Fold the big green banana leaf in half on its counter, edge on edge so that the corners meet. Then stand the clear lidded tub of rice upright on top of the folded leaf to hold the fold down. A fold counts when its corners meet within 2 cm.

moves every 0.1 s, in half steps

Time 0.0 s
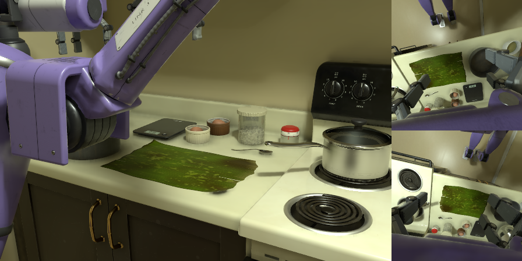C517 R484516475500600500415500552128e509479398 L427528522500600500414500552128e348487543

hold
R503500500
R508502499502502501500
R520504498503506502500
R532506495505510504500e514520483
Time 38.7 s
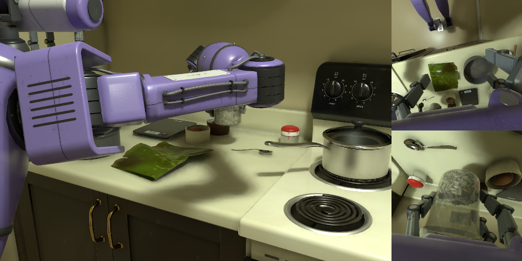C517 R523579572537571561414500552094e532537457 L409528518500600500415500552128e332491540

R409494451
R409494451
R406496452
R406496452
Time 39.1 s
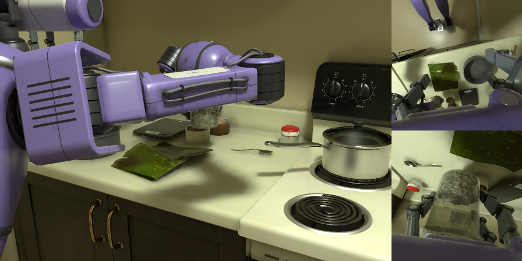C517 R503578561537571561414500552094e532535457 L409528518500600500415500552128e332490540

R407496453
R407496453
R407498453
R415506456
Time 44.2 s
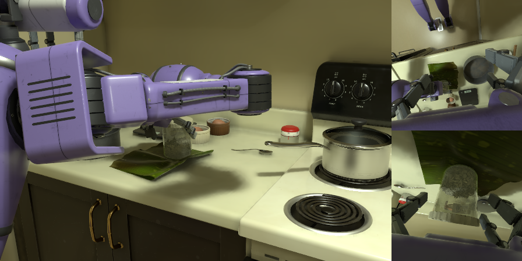C517 R481592552536571561414500552127e528543466 L409528518500600500415500552128e332491540

R480430467491500505500
R484448475479500514500
R488458480471500518500
R488458480469500517500
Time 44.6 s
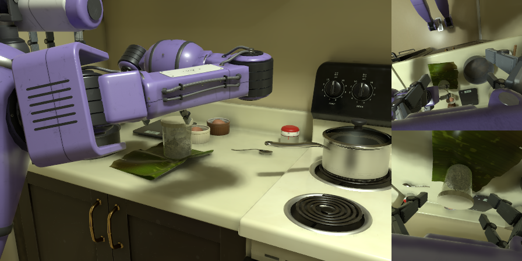C517 R477580546530581551414500551127e528534466 L409528518500600500415500552128e332491540

R486456479468500518500
R486454479470502519500
R486454479470502519500
R487454477469500517500
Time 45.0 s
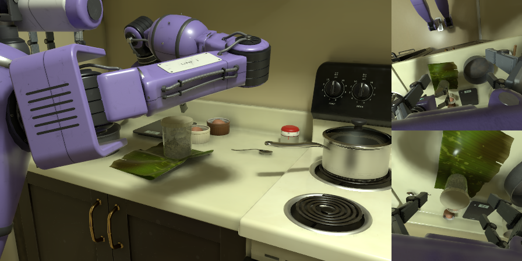C517 R474570541518593531414500552127e526527468 L409528518500600500415500552128e332491540

R488458480472500516500
R488464483476500514500e491474508
R491474488481500511500e493468505
R496486492e494472498
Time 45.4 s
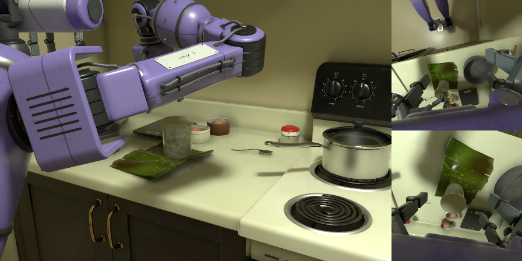C517 R472562537508599513414500551127e524521470 L409528518500600500415500552128e332491540

R498494496496502502500e498482496
Re500498500
hold
hold
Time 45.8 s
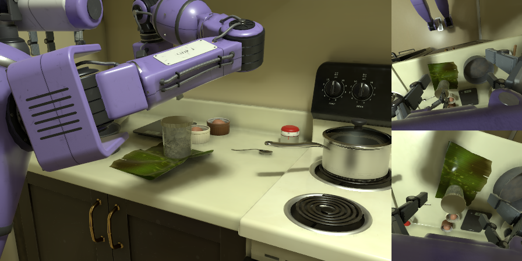C517 R472561537507599512414500552127e523519469 L409528518500600500415500552128e332490540

hold
R500500500503542505500
R499500502507584511500
R500500500509598512500e499486494
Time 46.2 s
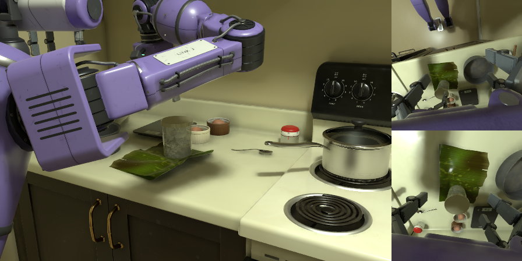C517 R472561537507599512435496576127e523519469 L409528518500600500415500552128e332490540

R500500500509598512500
R500498500507600513500
R500498500507600513500
R502500501506600512500
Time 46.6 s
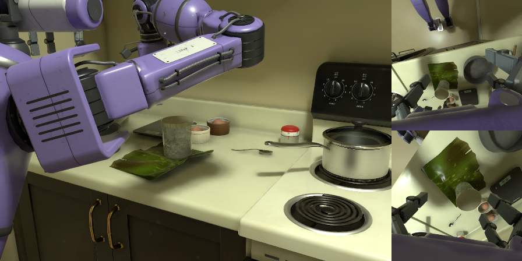C517 R472561537507599512505487599127e523517468 L409528518500600500415500552128e332491540

R500502500507600511500
R500500500509598512500e498486496
R502500504509592512500
R508502529505566509500
